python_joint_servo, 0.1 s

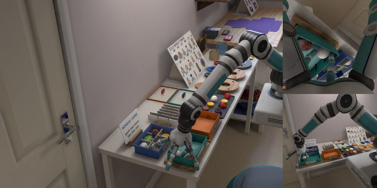R joints -59 43 84 -13 40 81, 441 560 47, 24 13 -96, 95 -25 21, 157, tips 0 -119 127, 112 -37 129, 68 94 130, -10 24 155, -47 -15 146. Torso joints 584. Base. Camera -2 1631 988, 43 -77 -47, -89 -46 -6
arm.servo_j([-1.026, 0.747, 1.472, -0.226, 0.693, 1.418])
arm.gripper.move(0.157)
arm.move_thumb(0.000, -0.119, 0.127)
arm.move_index(0.112, -0.037, 0.129)
arm.move_middle(0.068, 0.094, 0.130)
arm.move_ring(-0.010, 0.024, 0.155)
arm.move_little(-0.047, -0.015, 0.146)
torso.move(0.584)
base.move(0.000, 0.000, 0.000)

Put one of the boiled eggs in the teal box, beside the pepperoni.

arm.move_index(0.112, -0.036, 0.129)
arm.move_middle(0.069, 0.094, 0.129)
arm.move_ring(-0.012, 0.022, 0.155)
arm.move_little(-0.044, -0.012, 0.146)
